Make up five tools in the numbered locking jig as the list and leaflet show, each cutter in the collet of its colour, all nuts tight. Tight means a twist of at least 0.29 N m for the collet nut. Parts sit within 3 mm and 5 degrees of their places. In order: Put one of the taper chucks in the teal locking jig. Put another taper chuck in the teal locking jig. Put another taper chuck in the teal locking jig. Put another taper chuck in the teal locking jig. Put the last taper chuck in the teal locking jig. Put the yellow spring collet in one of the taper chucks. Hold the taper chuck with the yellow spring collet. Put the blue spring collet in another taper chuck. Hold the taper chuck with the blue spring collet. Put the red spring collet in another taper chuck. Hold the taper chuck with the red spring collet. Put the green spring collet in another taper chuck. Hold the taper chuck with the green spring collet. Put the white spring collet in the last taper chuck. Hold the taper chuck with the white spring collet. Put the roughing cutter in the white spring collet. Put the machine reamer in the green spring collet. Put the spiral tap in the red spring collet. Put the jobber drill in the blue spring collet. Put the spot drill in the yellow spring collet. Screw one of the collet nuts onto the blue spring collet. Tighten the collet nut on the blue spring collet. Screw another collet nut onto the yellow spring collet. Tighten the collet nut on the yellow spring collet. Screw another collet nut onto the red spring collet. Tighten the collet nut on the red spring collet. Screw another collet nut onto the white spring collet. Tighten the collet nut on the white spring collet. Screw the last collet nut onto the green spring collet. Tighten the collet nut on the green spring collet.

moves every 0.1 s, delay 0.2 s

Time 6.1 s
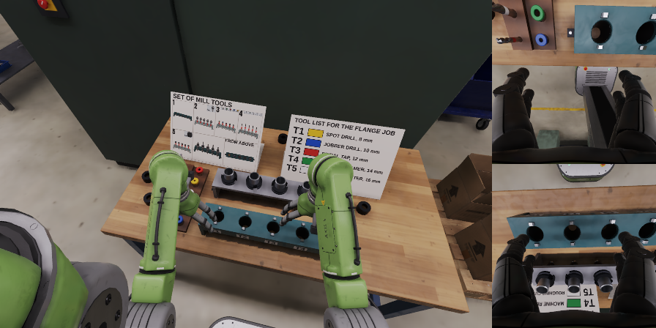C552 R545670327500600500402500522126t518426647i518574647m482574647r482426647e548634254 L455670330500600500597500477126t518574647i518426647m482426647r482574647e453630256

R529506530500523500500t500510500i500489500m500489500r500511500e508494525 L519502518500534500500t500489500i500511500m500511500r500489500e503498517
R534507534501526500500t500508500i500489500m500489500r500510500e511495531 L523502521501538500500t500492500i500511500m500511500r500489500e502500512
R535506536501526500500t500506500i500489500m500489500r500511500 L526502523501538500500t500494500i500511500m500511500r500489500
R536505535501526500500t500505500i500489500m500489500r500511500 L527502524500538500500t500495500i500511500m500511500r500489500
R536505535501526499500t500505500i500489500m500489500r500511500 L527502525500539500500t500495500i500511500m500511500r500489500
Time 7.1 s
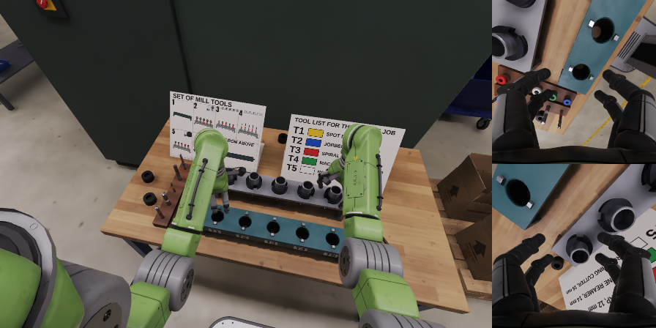C552 R575676357500600499450501587074t518452647i518541647m482541647r482459647e559626282 L478673351500600499511499401073t518548647i518459647m482459647r482541647e458629277

R502499501t500508500i500495500m500495500r500505500 L527502524501538500500t500491500i500504500m500504500r500496500
Rt500510500 L527502524501539499500t500493500i500501500m500501500r500499500
R499499499501500500500t500505499i500489498m500489498r500511498 L526502525501539499500t500495499i500512498m500512498r500488498
Ri500499499m500499499r500502499 L526503525501539500500t500498500i500502500m500502500r500498500
Rt500503499i500497499m500497499r500503499 L526503525501538500500t500497499i500503499m500503499r500497499
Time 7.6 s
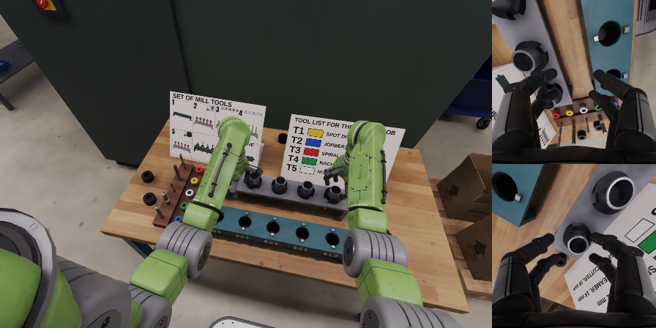C552 R579677361500600500459500591050t518466647i518532647m482532647r482468647e561623286 L492675364500600500446500416052t518535647i518468647m482468647r482532647e466627291

Ri500504501m500504501r500496501 L523502521500538499500t500497500i500496500m500496500r500504500
Rt500502501 L519501518501537499500i500497500m500497500r500503500
L513501512501531499500
Ri500501500m500501500r500499500 L509500508501523500500
L504499503501512500500
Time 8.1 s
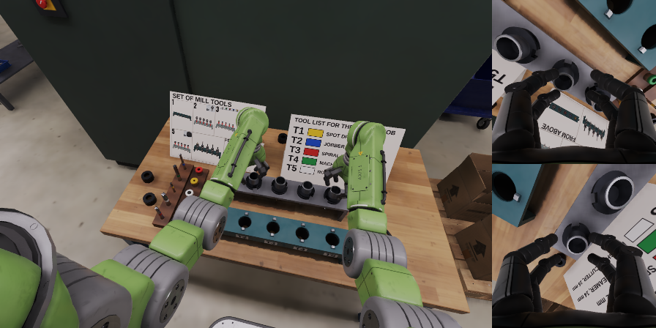C552 R578677361500600500459500591045t518469647i518530647m482530647r482470647e561624285 L503677375500600500405500467045t518531646i518470646m482470646r482530646e473622303

hold
hold
hold
L499500499500500500500
hold
R500499498
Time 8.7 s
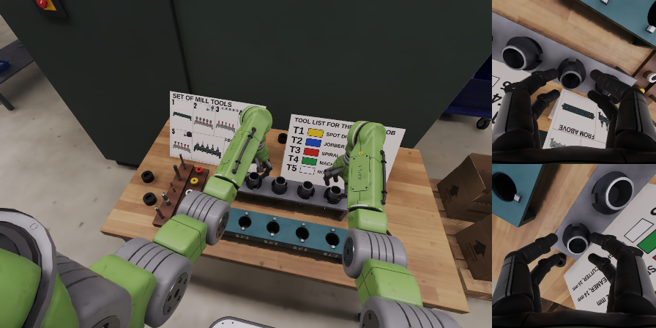C552 R578677361500600500459500591046t518469647i518531647m482531647r482469647e561624285 L505677377500600500402500482046t518531646i518469646m482469646r482531646e475620306

R499498498
R499498498
hold
hold
hold
R501503502t500502500i500498500m500498500r500502500
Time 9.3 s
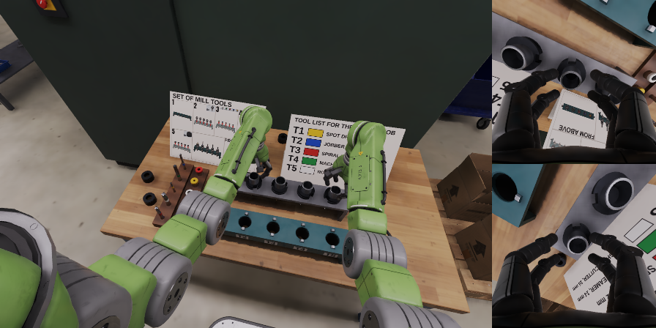C552 R578677361500600500459500591046t518469647i518531647m482531647r482469647e561624285 L505677377500600500402500482046t518531646i518469646m482469646r482531646e475620306

R503508506499500500500t500507498i500491498m500491498r500509498 L500500499500500499500t500498500i500502500m500502500r500498500
R503515506t500503500i500498500m500498500r500502500 L502507502i500504500m500504500r500496500
R502519503t500505499i500494499m500494499r500506499 L503516504t500490498i500514497m500514497r500486497
R500519500t500499501i500501501m500501501r500499501 L502521503t500499500i500501500m500501500r500499500
R499513499t500502500i500498500m500498500r500502500 L501520500t500493499i500509498m500509498r500491498
R499506498t500507501i500494501m500494501r500506501 L500512498t500500501i500499502m500499502r500501502
